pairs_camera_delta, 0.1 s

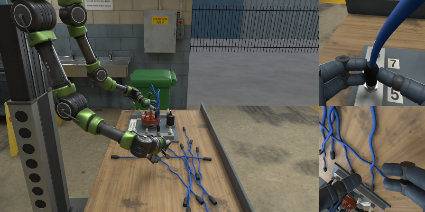R 9 242 1185, 15 55 82, -71 64 -29, 26, tips 0 -22 129, 12 21 131, -12 21 131. L 1 17 1797, 88 39 27, 9 42 -90, 9, tips 0 13 126, 12 -13 129, -12 -14 130. Base. Camera 750, 1 -93 -36

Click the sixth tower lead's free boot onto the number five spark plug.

R: position x=+2 y=+0 z=+2 rotation rx=-0.1 ry=+0.0 rz=+0.0 grip=+1 thumb thumb_x=+0 thumb_y=+0 thumb_z=+0 index index_x=+0 index_y=+0 index_z=+0 middle middle_x=+0 middle_y=-1 middle_z=+0 | L: position x=+0 y=+3 z=+0 rotation rx=-0.7 ry=+0.1 rz=+0.3 grip=-9 thumb thumb_x=+0 thumb_y=-20 thumb_z=-15 index index_x=+0 index_y=+17 index_z=-9 middle middle_x=+0 middle_y=+18 middle_z=-10 | base forward=+0 left=+0 turn_left=+0.0
